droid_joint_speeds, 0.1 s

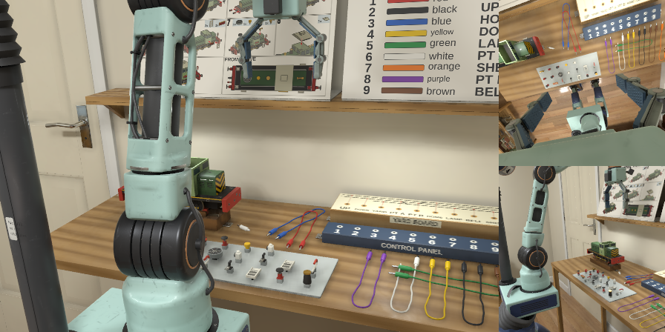R joints -8 10 -19 68 3 102 -10, 453 -53 1227, 0 0 -100, 0 -100 0, 138. Torso joints 273. Base. Camera -542 -391 1376, 88 37 -31, 37 -93 -5

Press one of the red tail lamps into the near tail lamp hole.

[-0.01, 0.09, -0.01, 0.11, 0.18, 0.04, 0.38, 0.29, 0.000, 0.000, 0.000, 0.00]
